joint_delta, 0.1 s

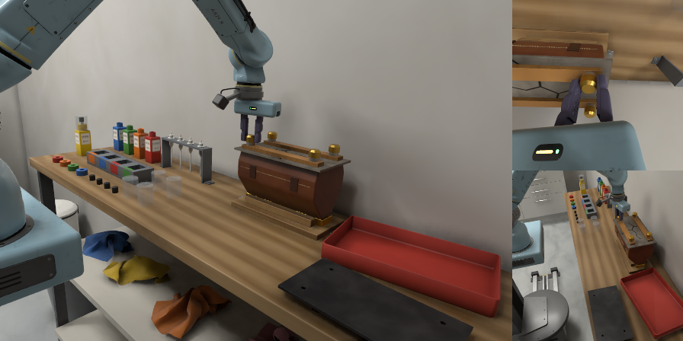R joints 17 36 14 95 -27 58 -29, 593 -72 185, 0 0 -100, -26 96 0, 24. Torso joints 540. Base. Camera -27 -654 350, 72 63 -28, 67 -74 5

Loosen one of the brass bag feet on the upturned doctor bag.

R559505581510436506266476 B500500500
